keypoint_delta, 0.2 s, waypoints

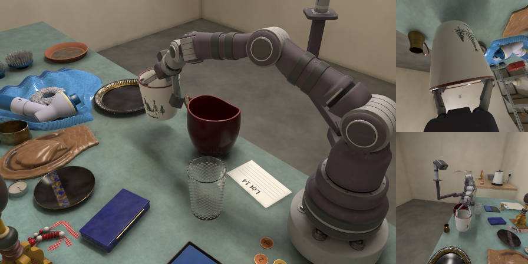R -105 408 754, -38 69 61, -85 0 -53, 62. Camera 550, -1 60 80, 100 1 0

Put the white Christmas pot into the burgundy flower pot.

R532440482503499507489501492
